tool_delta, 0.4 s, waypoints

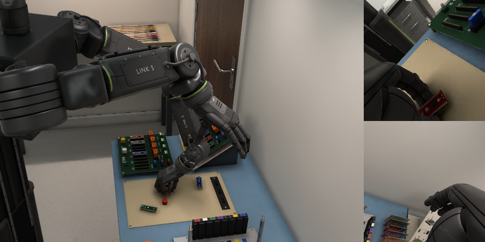R 96 518 726, 0 100 0, 97 0 -24, 81, tips 13 -10 103, 18 89 104, 3 90 105, -11 90 102, -24 88 86. L -20 1007 1135, 0 100 0, 100 0 7, 20, tips 12 -24 105, 20 -56 105, 6 -55 105, -8 -33 55, -18 -33 50. Base. Camera 1020, 2 54 84, 100 -3 0

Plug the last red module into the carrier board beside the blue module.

R500500500500500500500 L500500501500500500485t501494499i499503500m500503499r500500500l500500500 B500500500
